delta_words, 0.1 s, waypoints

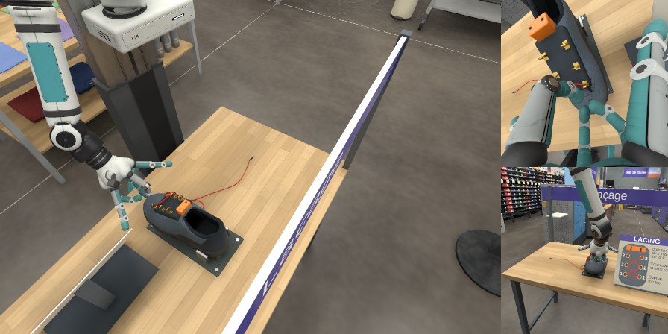R -306 702 426, 53 82 -21, -77 57 28, 14, tips 0 -15 132, 110 -35 132, 9 13 133, -9 12 133, -112 -36 130. Base. Camera 849, 0 80 61, 100 0 0

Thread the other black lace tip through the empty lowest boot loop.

R right 2 down 7 away 3 tipnear 25 ccw 35 tipleft 4 close 1t500500501i504499496m500500500r500501501l499500499 B500500500
